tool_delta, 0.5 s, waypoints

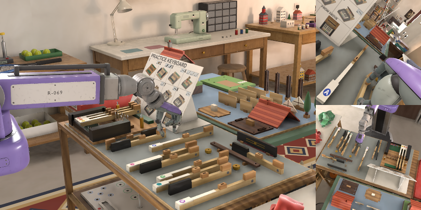R 18 605 1525, -1 100 0, 84 0 54, 19, tips 15 21 122, 15 74 123, 7 36 87, -9 31 78, -18 32 70. Base. Camera 714, -1 31 95, 100 4 0

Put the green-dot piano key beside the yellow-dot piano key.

R338507515500499501500t500500500i500500500m500500499r500500499l500500501 B500500500
